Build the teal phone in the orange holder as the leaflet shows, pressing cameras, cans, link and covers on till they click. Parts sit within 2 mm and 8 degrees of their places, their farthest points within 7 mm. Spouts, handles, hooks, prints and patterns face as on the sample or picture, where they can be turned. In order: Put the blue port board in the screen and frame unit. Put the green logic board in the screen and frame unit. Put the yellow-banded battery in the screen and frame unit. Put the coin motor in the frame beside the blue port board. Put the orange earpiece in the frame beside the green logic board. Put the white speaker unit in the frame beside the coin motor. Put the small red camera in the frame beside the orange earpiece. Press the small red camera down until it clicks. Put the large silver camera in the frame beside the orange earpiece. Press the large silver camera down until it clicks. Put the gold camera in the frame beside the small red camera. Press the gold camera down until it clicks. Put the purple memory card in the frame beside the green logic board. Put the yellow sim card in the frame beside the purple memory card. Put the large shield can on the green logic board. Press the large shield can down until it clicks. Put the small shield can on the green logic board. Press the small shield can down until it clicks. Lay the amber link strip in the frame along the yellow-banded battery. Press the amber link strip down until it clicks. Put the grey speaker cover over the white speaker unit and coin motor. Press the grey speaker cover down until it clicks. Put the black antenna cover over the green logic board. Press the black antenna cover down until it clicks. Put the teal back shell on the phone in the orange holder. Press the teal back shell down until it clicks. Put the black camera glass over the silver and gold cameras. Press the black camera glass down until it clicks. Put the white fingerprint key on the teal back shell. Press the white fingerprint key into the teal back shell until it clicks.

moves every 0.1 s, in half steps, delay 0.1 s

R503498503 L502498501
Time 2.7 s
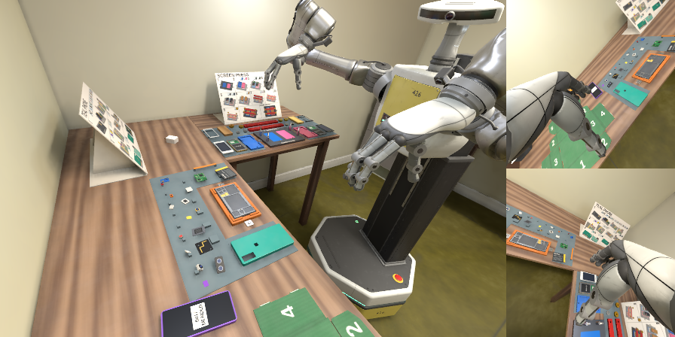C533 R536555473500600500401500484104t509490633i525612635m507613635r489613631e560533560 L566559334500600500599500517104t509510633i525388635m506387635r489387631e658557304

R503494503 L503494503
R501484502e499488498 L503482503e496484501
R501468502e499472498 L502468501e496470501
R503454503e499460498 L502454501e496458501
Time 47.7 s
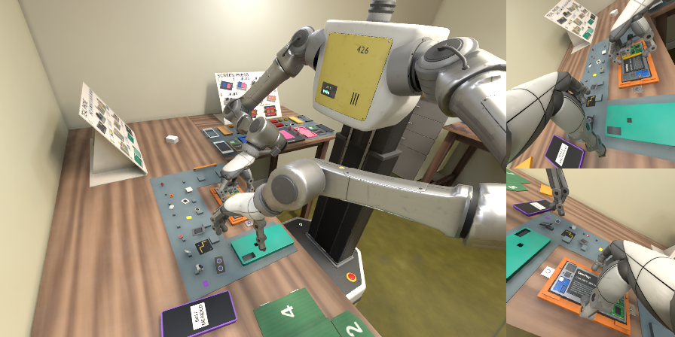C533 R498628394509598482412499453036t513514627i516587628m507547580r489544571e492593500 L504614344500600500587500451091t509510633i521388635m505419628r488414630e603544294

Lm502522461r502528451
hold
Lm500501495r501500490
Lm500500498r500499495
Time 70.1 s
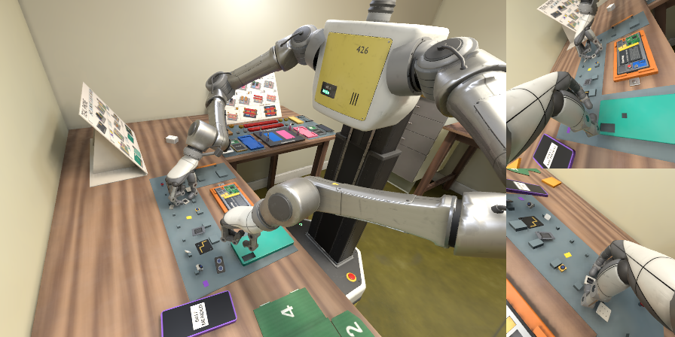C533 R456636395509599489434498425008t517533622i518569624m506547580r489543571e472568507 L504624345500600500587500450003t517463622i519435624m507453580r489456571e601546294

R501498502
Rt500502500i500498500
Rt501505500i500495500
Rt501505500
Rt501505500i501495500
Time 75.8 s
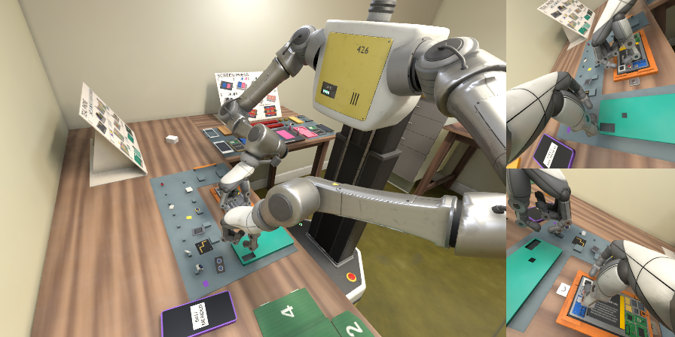C533 R499629381513598483411503454008t517533623i518568624m507547576r489543568e488591485 L504624345500600500587500450003t517463622i519435624m507453580r489456571e601546294

Rm500500502
hold
R497490505t501504500i500496500m500500502r500500501e491490498
R486478510501504502500t500503499i500497499e485486500
R466476520501506502500t501507498i501494497m500500499r500500498e481482514
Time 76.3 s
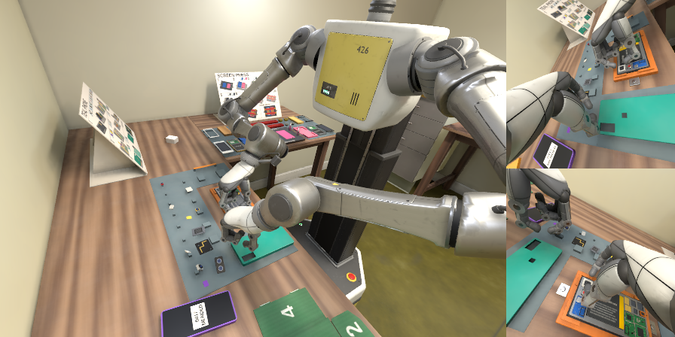C533 R499628381512598483411503454007t517534623i518567624m507547579r489543571e488590485 L504624345500600500587500450003t517463622i519435624m507453580r489456571e601546294

R440484531502508501500t500502500i500498500m500500501r501500500e478478533
R417492544502510501500t500503499i500497499m500500501r500500499e476474548
R408498549501512504500t500499501i500501501r500500501e476472555
R406498551501512504500e478470554
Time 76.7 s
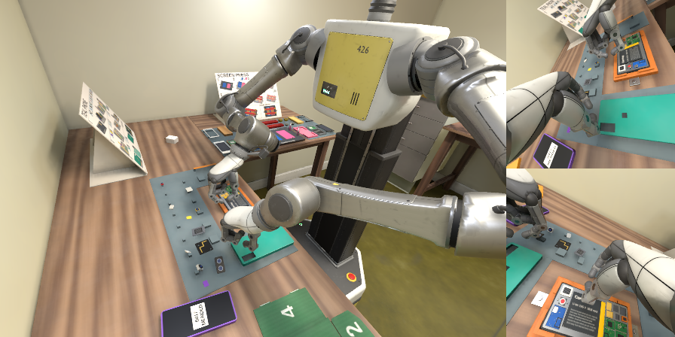C533 R488625387510598484409503459000t518538622i519563623m507546579r490543571e483586491 L504624345500600500587500450003t517463622i519435624m507453580r489456571e601546294

R406498549501512504500e481470549
R406498549501512504500e482470547
R406498549501512504500
R406498549503510503500
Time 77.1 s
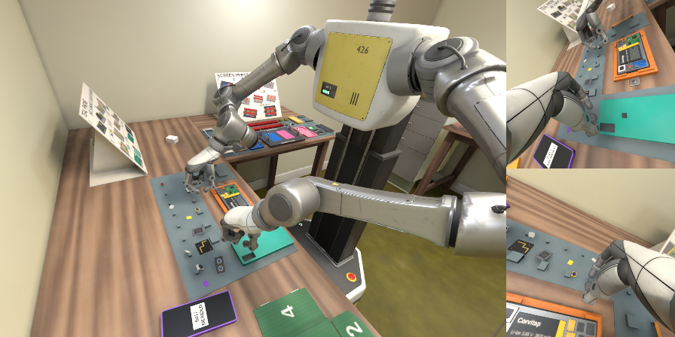C533 R467625397507598484406501467001t518538622i519564623m507547580r489543571e479580502 L504624345500600500587500450003t517463622i519435624m507453580r489456571e601546294

R406498549503510503500
R406498549501512504500e488470532
R408498551501512504500e487470529
R415498545501512504500e489476522
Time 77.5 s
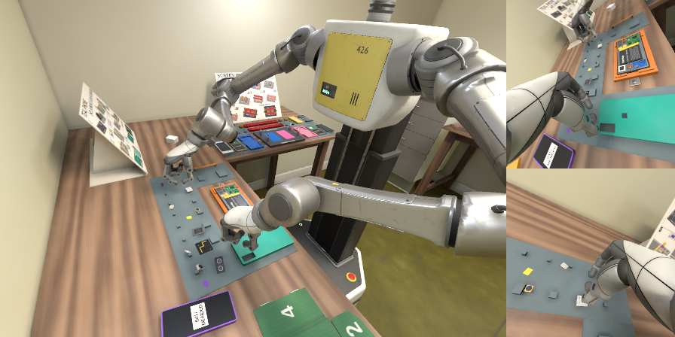C533 R450625405504599485404500473001t518538622i519564623m507547580r489543571e477574510 L504624345500600500587500450003t517463622i519435624m507453580r489456571e601546294

R431500536501508504500e493484512
R453504526501506504500e498492507
R475510515501504502500
R490510509501504502500
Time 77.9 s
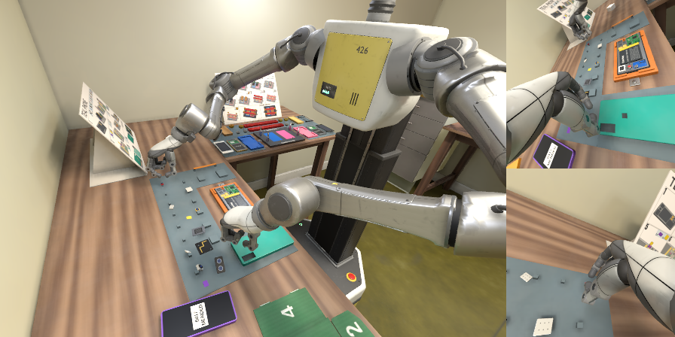C533 R433625414501599486402498480001t518538622i519564623m507547580r489543571e475569514 L504624345500600500587500450003t517463622i519435624m507453580r489456571e601546294

R497504503
hold
hold
hold
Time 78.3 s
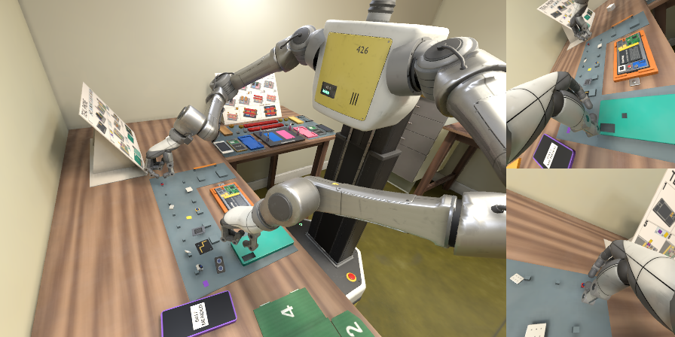C533 R430627415500599486402498482001t518538622i519564623m507547580r489543571e476570514 L504624345500600500587500450003t517463622i519435624m507453580r489456571e601546294

R502510499500488500500
R501522498500476500500
R501526498500474500500
R499520498498478501500
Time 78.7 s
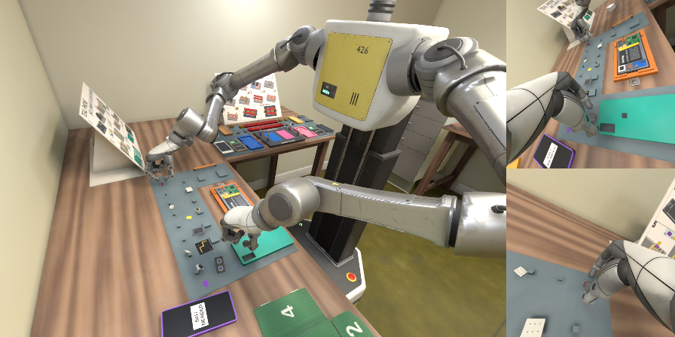C533 R431630415502599486404498471001t518538622i519564623m507547580r489543571e476570515 L504624345500600500587500450003t517463622i519435624m507453580r489456571e601546294

R500514500498482501500
R502508499500488500500
hold
R502500499
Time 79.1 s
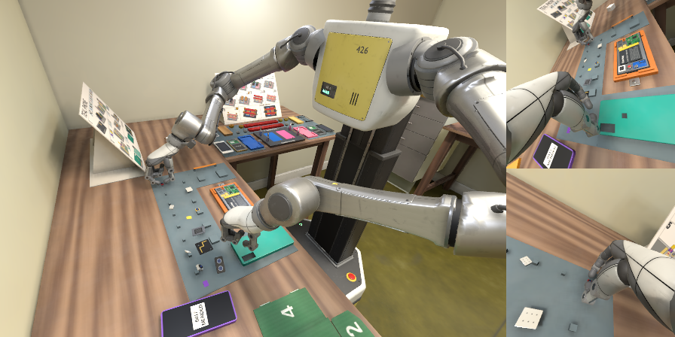C533 R430633414503599487408498461001t518538622i519564623m507547580r489543571e476569516 L504624345500600500587500450003t517463622i519435624m507453580r489456571e601546294

hold
R501498502
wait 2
Rt501503500i500497500
Rt501505500i500496500
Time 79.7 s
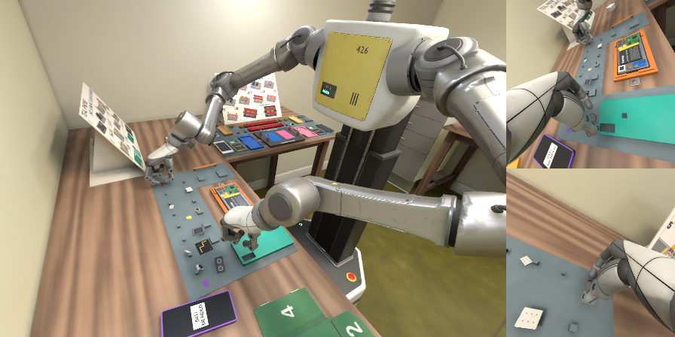C533 R430634414503599487408498461001t518538622i519564623m507547580r489543571e476569516 L504624345500600500587500450003t517463622i519435624m507453580r489456571e601546294

Ri500496500
Rt501505500i500496500
Rt500501500i500498500
Rt500503499i500497499m500500499r500500499
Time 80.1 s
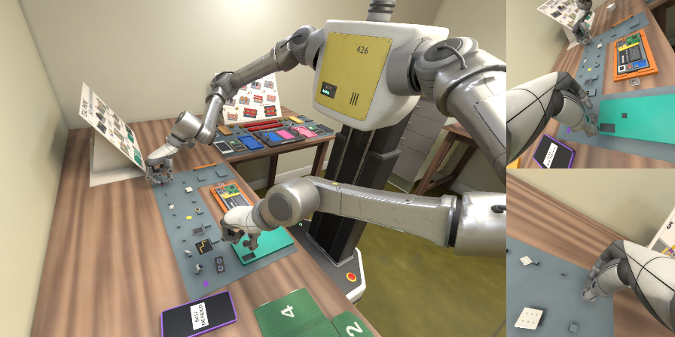C533 R430633414503599487408498461000t518542623i519561624m507547580r489543571e476569516 L504624345500600500587500450003t517463622i519435624m507453580r489456571e601546294

Rm500500497r500500497
Rt501504499i501496498
Rm500500497r500500497
Rm500500497r500501498
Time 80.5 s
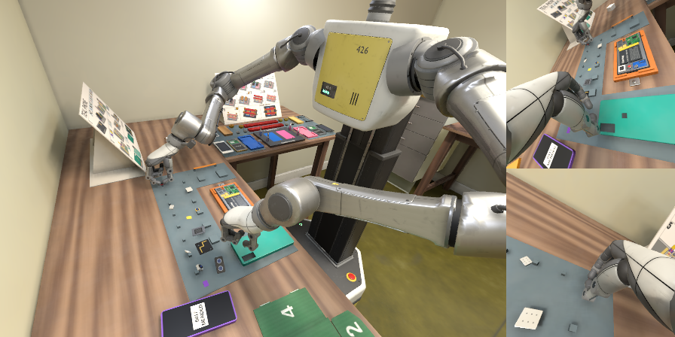C533 R430633414503599487408498461000t518543623i519561624m507547577r489543568e476569516 L504624345500600500587500450003t517463622i519435624m507453580r489456571e601546294

Rr500501498
R502496501
R502488501
R506478500
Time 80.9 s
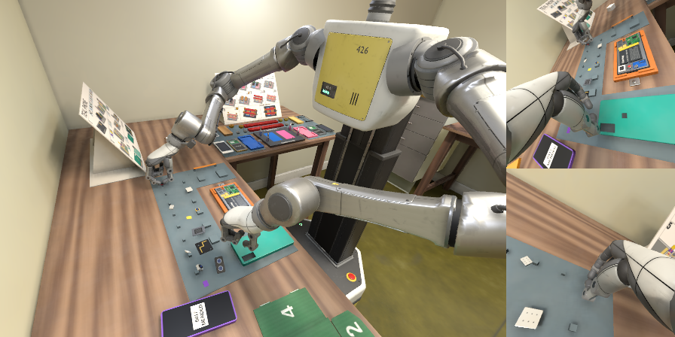C533 R430633414503599487408498461000t518543623i519561624m507547575r489544566e476569516 L504624345500600500587500450003t517463622i519435624m507453580r489456571e601546294

R515468500
R537470498e495488505
R565480494
R587492490500498500500
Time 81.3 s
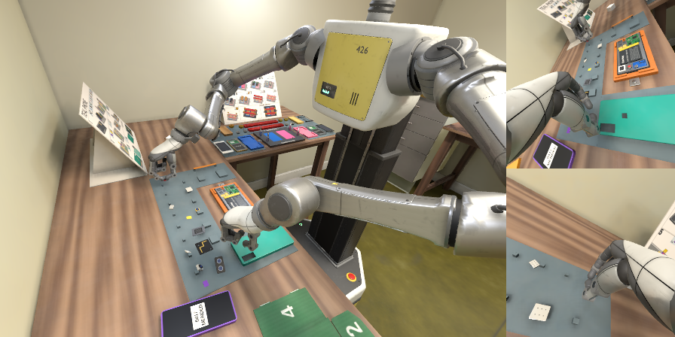C533 R435628414503599486408497461000t518543623i519561624m507547575r489544566e475567518 L504624345500600500587500450003t517463622i519435624m507453580r489456571e601546294

R599498489
R603498490
R604500487e518532489
R603500488e518534483
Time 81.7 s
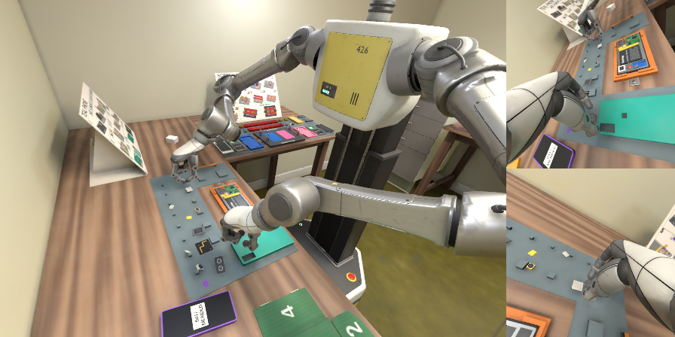C533 R456627412503599486408497460000t518543623i519561624m507547575r489544566e479573518 L504624345500600500587500450003t517463622i519435624m507453580r489456571e601546294

R603500488e519536480
R599500489e523540477
R595500490e524540475
R579502492e520534476
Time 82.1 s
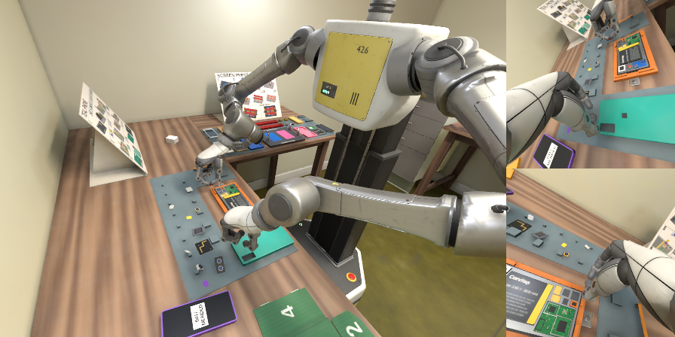C533 R476627409503599486408497460000t518543623i519561624m507547575r489544566e483580515 L504624345500600500587500450003t517463622i519435624m507453580r489456571e601546294

R559506494
R534510497
R516514500
R505512503
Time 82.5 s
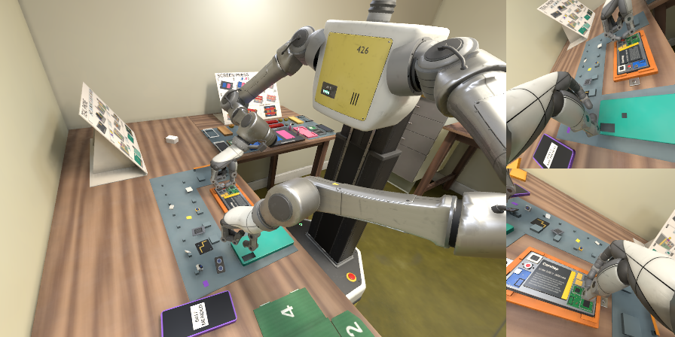C533 R487629408503599486408497460000t518543623i519561624m507547575r489544566e487587511 L504624345500600500587500450003t517463622i519435624m507453580r489456571e600546294

hold
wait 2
R501502502500498500500
R502504501500496500500
R502506501
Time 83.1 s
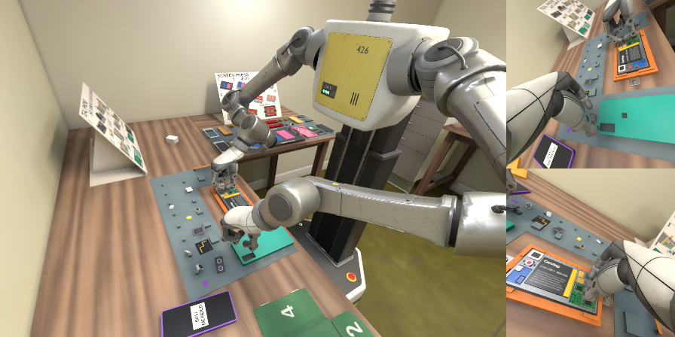C533 R487630408503599487408497460000t518543623i519561624m507547575r489544566e488587511 L504624345500600500587500450003t517463622i519435624m507453580r489456571e600546294

R501504502
R501502502
hold
hold
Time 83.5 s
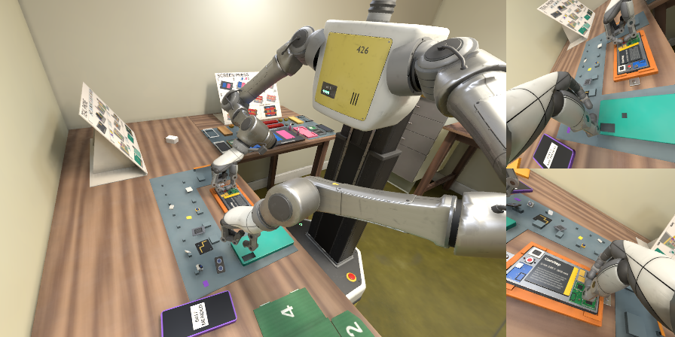C533 R487632408503599487409498459000t518543623i519561624m507547575r489544566e488587512 L504624345500600500587500450003t517463622i519435624m507453580r489456571e600546294

Rt500502499i500498499
Rt500499500i500499500
Ri500501500
Rt500499500
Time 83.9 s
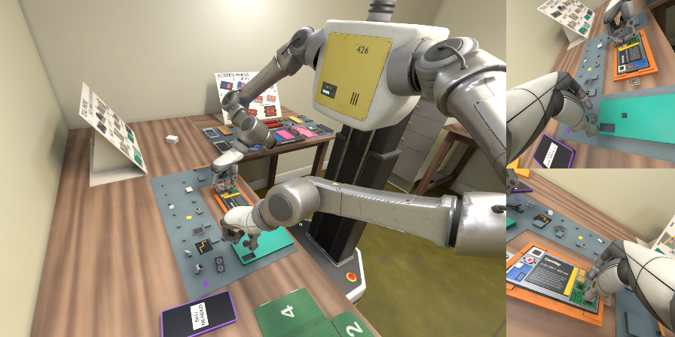C533 R487632408503599487409498459000t518542623i519561624m507547575r489544566e488587512 L504624345500600500587500450003t517463622i519435624m507453580r489456571e600546294

Rt500497500i500503500m500500501r500500501
Rm500500502r500499503
Ri499500500r500499504
Rm500500504
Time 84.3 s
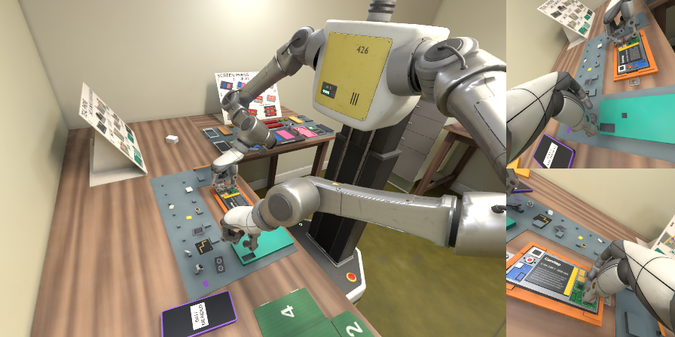C533 R487632408503599487409498459000t518540623i519563624m507547575r489544567e488587512 L504624345500600500587500450003t517463622i519435624m507453580r489456571e600546294

R501496502t500500499m500500502r500500502
R501490502m500500502
R501484502i500499499m500501502r500500501
R502482501
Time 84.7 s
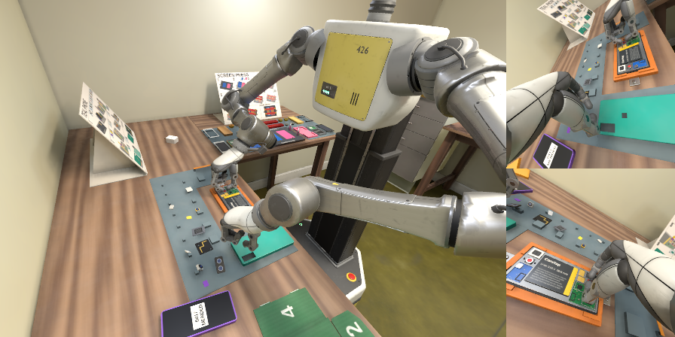C533 R487631408503599487409498459000t518539622i519563624m507546578r489543570e488587512 L504624345500600500587500450003t517463622i519435624m507453580r489456571e600546294

R502484501
hold
hold
hold
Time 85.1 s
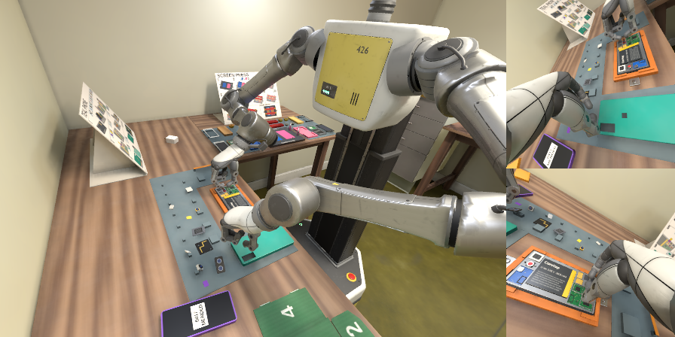C533 R488628408503599487409498459000t518539622i519562624m507547580r489543571e488587511 L504624345500600500587500450003t517463622i519435624m507453580r489456571e600546294

R499502502t500503500i500497500
R497506503499500498500t501504500i501495500
R497508505501500496500t501504500
R497508505t501504500i501495500
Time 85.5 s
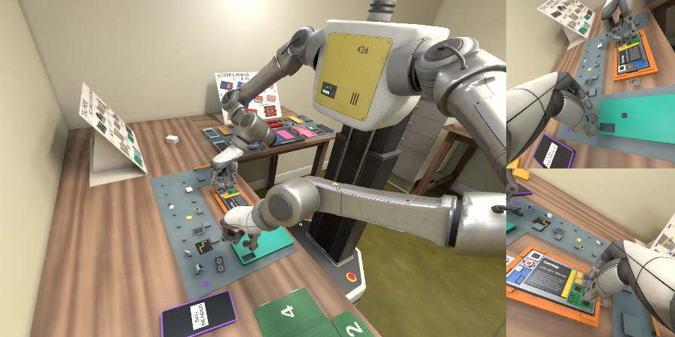C533 R487629408504599487409498459000t518542622i519559624m507547580r489543571e488586512 L504624345500600500587500450003t517463622i519435624m507453580r489456571e600546294

R499508504t500502500i500498499
R501508504t500505498i500495497m500500498r500500498e496496501
R502508501i501495497m500500496r500500497e496496499
R502508501t500503499i500497499r500500497e499498498
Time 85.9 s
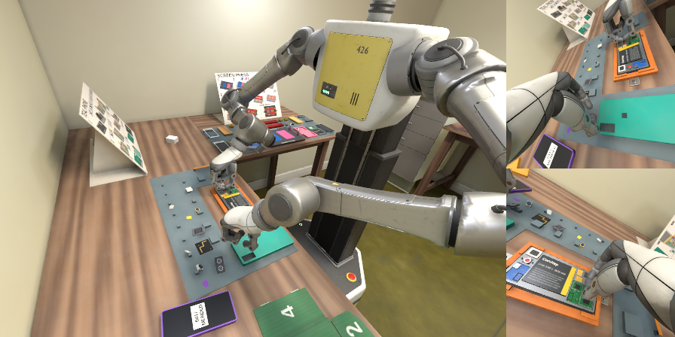C533 R487631409505599487409500459000t519544622i520557623m507547579r489543570e488586513 L504624345500600500587500450003t517463622i519435624m507453580r489456571e600546294

R502508501m500500497r500500497e502502499
R502512501t500504499i500496499m500500497r500501497e504504501
R502514501t500508497i501493497m500500497
R505516503t501510497i502491496m500500497r500501497
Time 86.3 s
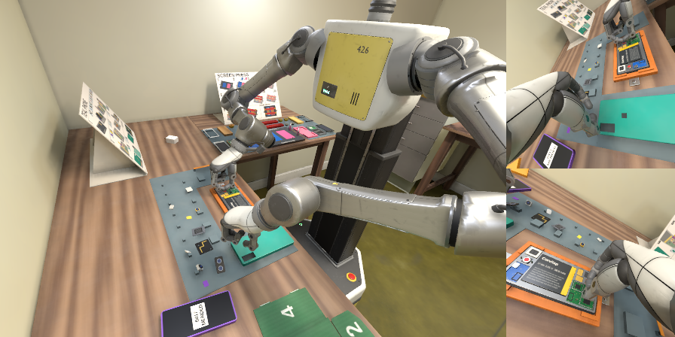C533 R487632409505599487409499459000t519544622i520556623m507547575r489544567e488586513 L504624345500600500587500450003t517463622i519435624m507453580r489456571e600546294

Rt501510497m500500497r500501497
Rt501509497m500500497
Rt501509497m500500497r500501497
R502514501t501509497m500500497
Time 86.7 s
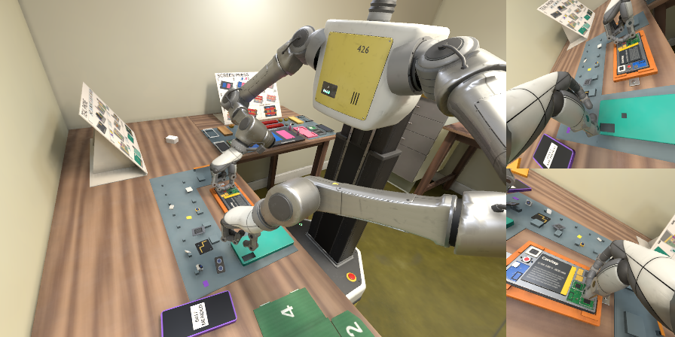C533 R487632409505599486409499459000t519545621i521556622m507548571r489545563e488586513 L504624345500600500587500450003t517463622i519435624m507453580r489456571e600546294

Rt500509498m500501498r500501498
R502512501t500509498m500501498 L500498500498500501500t500502500i500499500
R502496501t500509498 L493500498492506508500i500498500
R502478501502496499500t501509497 L484502494486514518500t500502500
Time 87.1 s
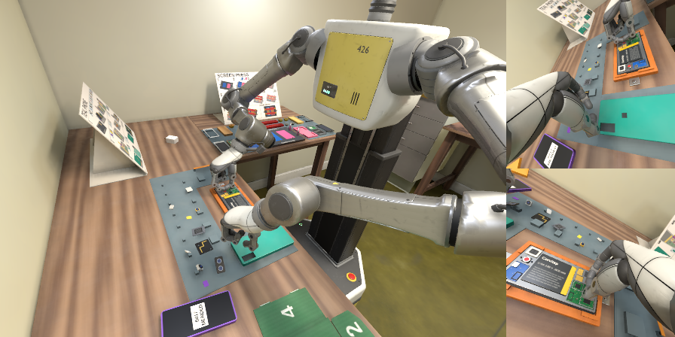C533 R487632409505599486409499459000t519545621i521556622m507548568r489546561e488586513 L504624345500600500587500450003t517463622i519435624m507453580r489456571e600546294

R500466500502484501500t501509497 L472502489482520524500
R497464503503470503500t501509496 L463502487480522526500
R485470513501462504500t501509496 L458504485479522529500
R469478523501460504500t501509496e462426548 L455506481479522529500
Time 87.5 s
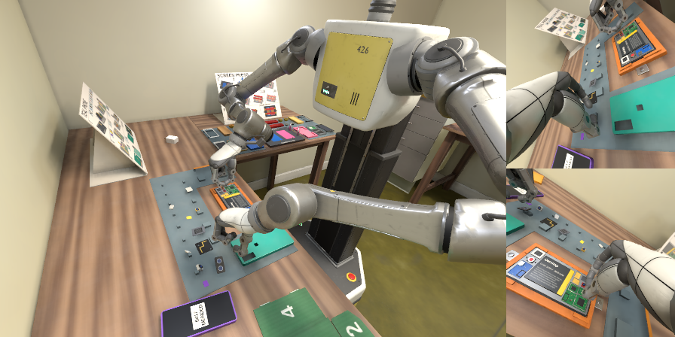C533 R486626409505599489416499446000t519545622i521556623m507549568r489546560e484582514 L497625341481597488578507437006t517465622i519433624m507453580r489456571e600549295

R457484531501460504500t501509496 L453506482479522529500
R452492536503460503500t501509496 L455508481479520529500
R450498537503460503500t500506498i500493497m500501499r500501499 L469514486479520529500
R450498535503460503500t500501499i499499499 L483520492480522526500
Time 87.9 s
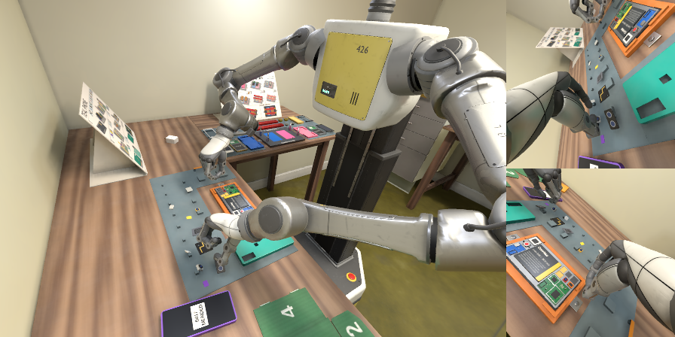C533 R478624414505600493432498427000t519545622i521556623m507549568r489546560e478567524 L487626337462590479567511426006t517465622i519433624m507453580r489456571e599554297

R450498535501460504500m500499502r500499501 L495522497485518521500
R450498535501460504500t500501499m500498504r500498503 L500516500490512515500
R450498537503460503500m500499505r500498504 L502508501494506510500
R450498537503460503500r500499503
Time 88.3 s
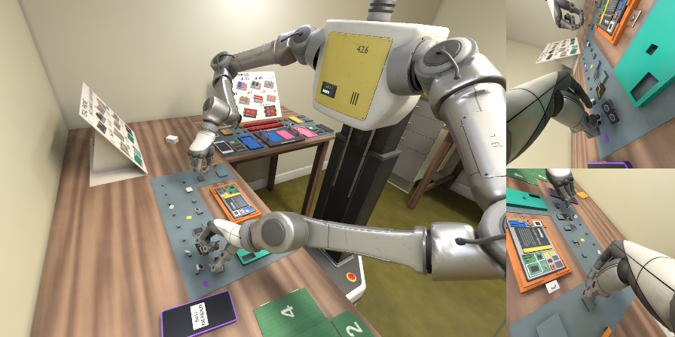C533 R466624423504600496460498408000t519544622i520557623m507548570r489545562e474551532 L484630336446580475554511417006t517465622i519433624m507453580r489456571e601561300

R451498534503460503500m500500503r500500502
R455498531503460503500e469410480
R465496524501462504500r500500501e470416469
R476496517501468504500e473426462
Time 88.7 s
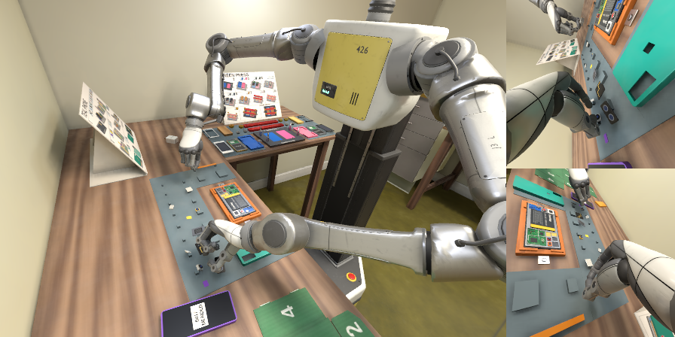C533 R456624429502600499488499401000t519544622i520557623m507547573r489545564e469534532 L484630336445580475554511417006t517465622i519433624m507453580r489456571e602562300

R488496510503480503500 L502498499
R497500505502492501500
hold
hold
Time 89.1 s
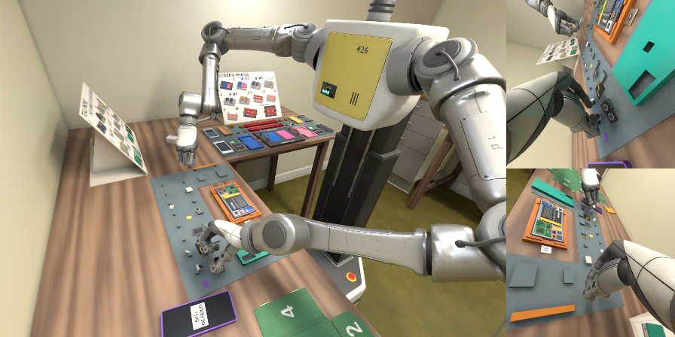C533 R454624431500600500500500400000t519544622i520557623m507547573r489545565e466524528 L484630336445580475554511417006t517465622i519433624m507453580r489456571e602562300

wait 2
R504498499
R504498499 L502498499
R504498499
hold
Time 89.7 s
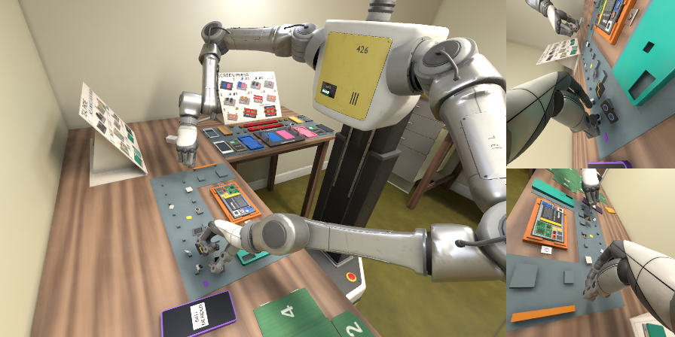C533 R454624431500600500500500400000t519544622i520557623m507547573r489545565e466524527 L484630336445580475554511417006t517465622i519433624m507453580r489456571e602562300

hold
hold
L495508497498498501500
L490518494498496501500
L488522495
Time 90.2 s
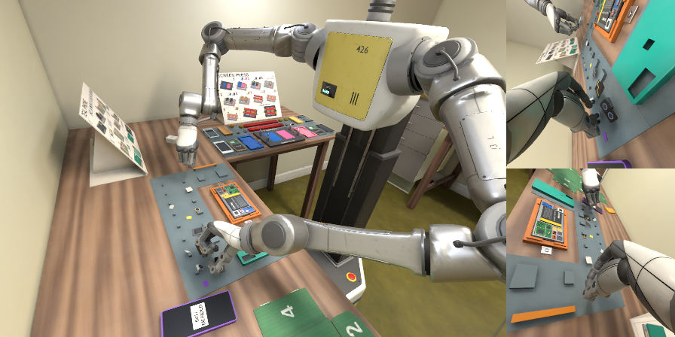C533 R454624431500600500500500400000t519544622i520557623m507547573r489545565e466524527 L483631335445579474555511417006t517465622i519433624m507453580r489456571e602563301

L491518496498498501500
L493512498
L496506499
hold
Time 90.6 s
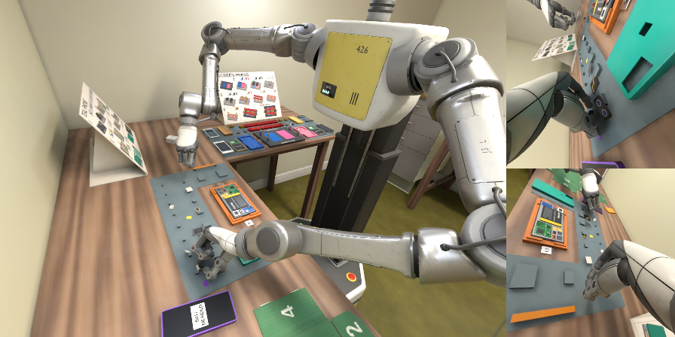C533 R454624431500600500500500400000t519544622i520557623m507547573r489545565e466524527 L481635334445579473556510418006t517465622i519433624m507453580r489456571e600566303

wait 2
Lt500497500i500504500
Lt501495500i500505500
Li501505500
Lt501495500i501505500
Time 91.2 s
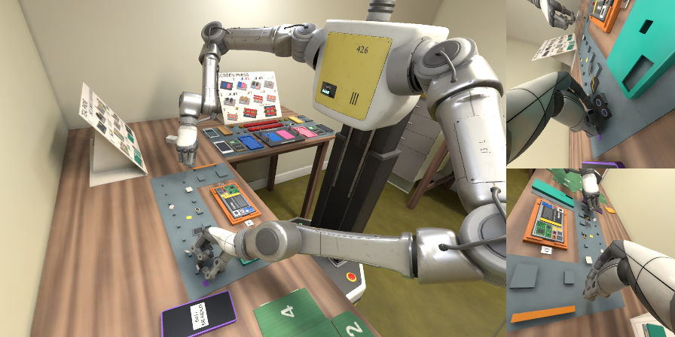C533 R454624431500600500500500400000t519544622i520557623m507547573r489545565e466524527 L481635334445579473556510418002t517463622i519436624m507453580r489456571e599566303

Lt500499500i500502499
L502500499t500497499i500504498m500500498r500500498
Lm500500497r500500497
Lm500500496r500500497
